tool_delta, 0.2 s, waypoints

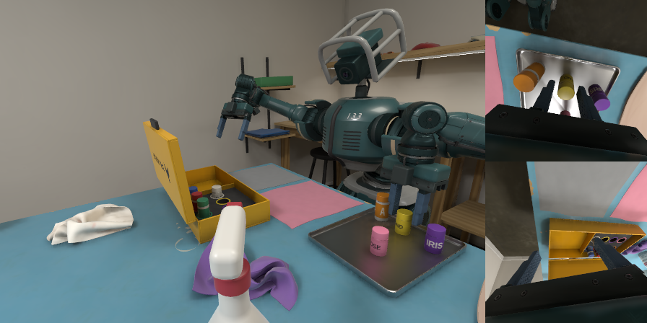R -57 172 912, -33 86 -38, 76 0 -65, 100. L 338 288 494, -6 100 -2, 42 0 -91, 42. Base. Camera 338, -2 29 96, 100 6 0

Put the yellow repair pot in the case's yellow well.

R500499501 L500499499500500500489 B499500500
